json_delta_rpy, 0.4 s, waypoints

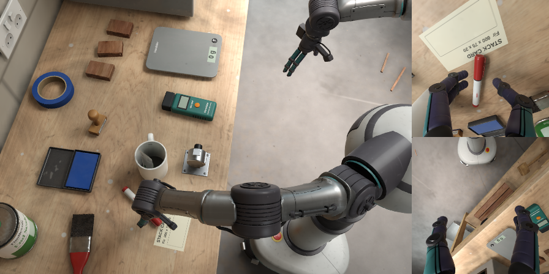R 325 10 1079, 0 0 -100, 0 100 0, 83, tips 0 -50 96, 8 49 97, -8 49 97. L 260 517 938, 9 1 -100, -17 99 0, 31, tips 0 22 96, 8 -21 97, -8 -21 97. Camera 19 583 1848, 33 -29 -90, -60 -80 4

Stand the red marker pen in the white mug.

{"right": {"position": {"x": 0.2, "y": 0.0, "z": -0.1}}, "left": {"position": {"x": 2.9, "y": -2.5, "z": -42.8}, "rotation": {"roll": -0.1, "pitch": -0.1, "yaw": 0.0}, "grip": 0.24, "thumb": {"thumb_x": 0.0, "thumb_y": -6.4, "thumb_z": 0.5}, "index": {"index_x": 0.0, "index_y": 6.8, "index_z": 0.0}, "middle": {"middle_x": 0.0, "middle_y": 6.9, "middle_z": 0.0}}}
